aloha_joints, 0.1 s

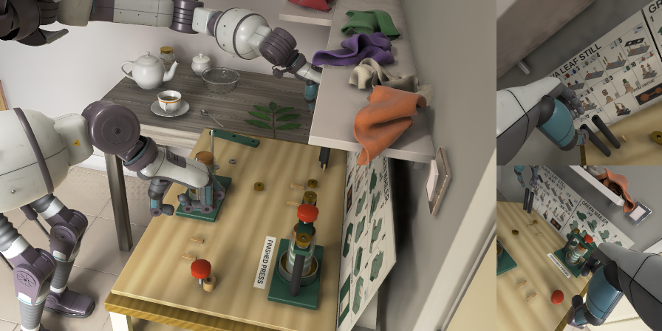R joints 105 70 -77 119 69 -60 32, 687 -276 231, 2 1 -100, 93 37 2, 29, tips 24 24 134, 25 92 135, 8 54 93. L joints 94 51 -68 92 36 -59 54, 916 319 187, 26 4 -96, -96 -10 -27, 33, tips 22 -31 153, 34 -85 154, 9 -85 154. Torso joints 451. Base. Camera 936 -907 841, -16 80 -58, 97 24 6
[1.643, 0.897, -1.194, 1.614, 0.636, -1.026, 0.938, 0.28, 0.022, -0.031, 0.153, 0.034, -0.085, 0.154, 0.009, -0.085, 0.154, 1.825, 1.218, -1.342, 2.077, 1.201, -1.049, 0.551, 0.24, 0.024, 0.024, 0.134, 0.025, 0.092, 0.135, 0.008, 0.054, 0.093, 0.451, 0.000, 0.000, 0.000]

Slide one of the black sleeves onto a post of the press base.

[1.634, 0.898, -1.189, 1.595, 0.623, -1.005, 0.941, 0.28, 0.022, -0.032, 0.153, 0.034, -0.085, 0.154, 0.009, -0.085, 0.154, 1.825, 1.218, -1.342, 2.077, 1.201, -1.049, 0.551, 0.24, 0.024, 0.024, 0.134, 0.025, 0.092, 0.135, 0.008, 0.054, 0.093, 0.451, 0.000, 0.000, 0.000]
